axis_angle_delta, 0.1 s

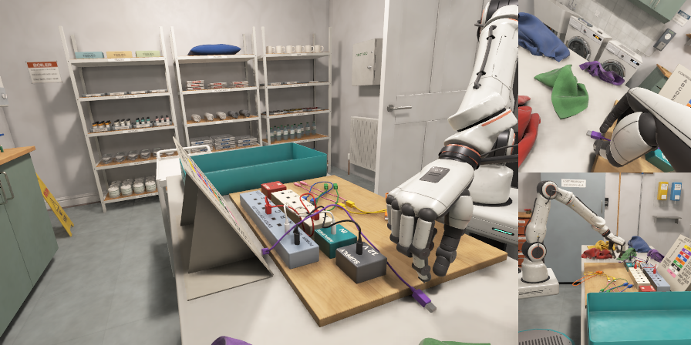R 655 125 64, 10 9 -99, 97 -22 8, 5, tips 22 47 176, 23 86 178, 9 62 105, -14 57 94, -31 55 84. Base. Camera 1134 312 388, -53 -80 -29, -82 57 -6

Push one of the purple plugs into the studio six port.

position: 0.8 -0.3 -0.9; gripper: 0.5; thumb: 0.0 0.0 0.0; index: 0.0 0.0 0.0; middle: 0.0 0.0 0.0; ring: 0.0 0.0 -0.1; little: 0.1 0.0 0.0
base: 0.0 0.0 0.0
